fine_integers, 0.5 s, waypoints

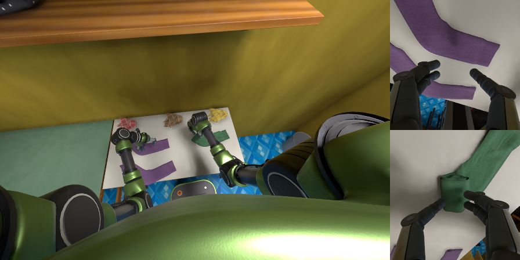R 497 -106 63, -17 -17 -97, -70 -68 24, 33, tips 0 -26 145, 12 25 147, -12 24 147. L 451 240 112, 0 0 -100, 27 -96 0, 56, tips 0 37 145, 12 -36 146, -12 -36 146. Base. Head -11 63. Camera 95 -12 945, 45 -9 -89, -19 -98 0
49687,-10568,6308,26826,-11330,-1399,3330,0,-2602,14537,1152,2471,14653,-1151,2406,14673,45127,23981,11201,31086,4275,-77,5608,0,3727,14523,1152,-3581,14639,-1151,-3602,14646,0,0,0,-1917,10984

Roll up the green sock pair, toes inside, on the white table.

50764,-9591,3102,27196,-11480,-1209,3828,0,-2854,14536,1151,2729,14652,-1152,2664,14671,45163,23981,11191,31083,4275,-80,5638,0,3787,14528,1152,-3633,14642,-1152,-3622,14656,9,17,-4,-1933,10984
